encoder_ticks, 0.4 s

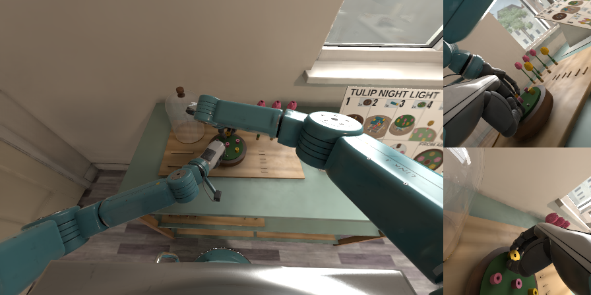R joints 78 -3 -89 64 37 -95 110, 569 -12 62, 0 0 -100, 75 -66 0, 17, tips 15 31 124, 25 63 125, 6 63 124. L joints 32 28 -67 113 -24 -51 64, 477 7 54, 49 -24 -84, -76 35 -55, 0, tips 21 -44 80, 18 -43 123, 6 -43 74. Torso joints 302. Base. Camera 143 2 548, 59 1 -80, 2 -100 0
2935,2018,1030,2772,2468,966,3294,17,15,31,124,25,63,125,6,63,124,2417,2367,1289,3335,1778,1473,2775,0,21,-44,80,18,-43,123,6,-43,74,302,0,0,2048

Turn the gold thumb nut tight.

2958,2131,988,2927,2467,1122,3111,23,15,28,124,25,66,125,6,66,124,2414,2366,1286,3320,1778,1477,2777,0,21,-45,80,20,-33,117,7,-43,75,302,0,0,2048
